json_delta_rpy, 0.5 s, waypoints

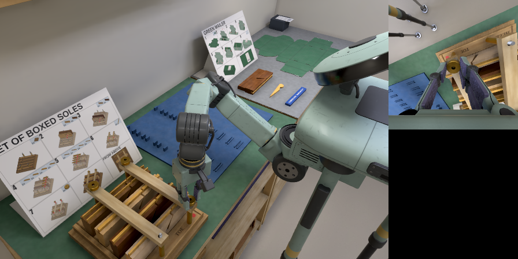R 385 365 169, 0 0 -100, 38 92 0, 28. Base. Camera 92 779 831, 44 -63 -64, -80 -59 3

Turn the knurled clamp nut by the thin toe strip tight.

{"arm": {"position": {"x": -0.2, "y": 0.1, "z": -0.1}, "rotation": {"roll": 0.2, "pitch": -0.1, "yaw": -64.6}, "grip": 0.19}, "base": {"forward": 0.1, "left": 0.0, "turn_left": 0.0}}
